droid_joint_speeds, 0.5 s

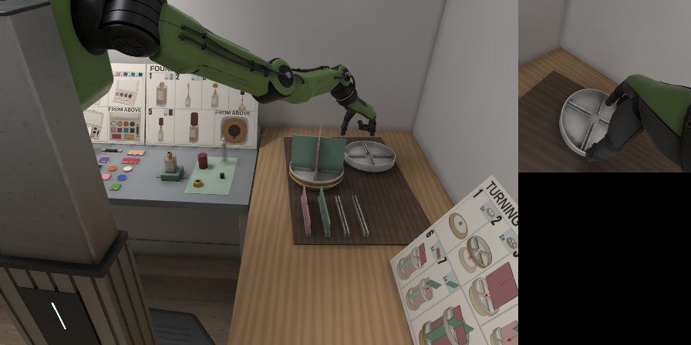R joints 42 40 32 -57 62, 536 -652 119, 10 2 -99, 11 -99 -1, 55, tips 15 -1 125, 15 94 126, 6 43 75, -10 40 66. Torso joints 803. Base. Camera -566 -476 670, 82 12 -55, 14 -99 0

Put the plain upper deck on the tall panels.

[0.01, -0.03, -0.16, 0.19, 0.01, 0.43, 0.000, 0.000, 0.000, 0.000, 0.000, 0.000, 0.000, 0.000, 0.000, 0.000, 0.000, 0.000, 0.000, 0.000, 0.000, 0.000]
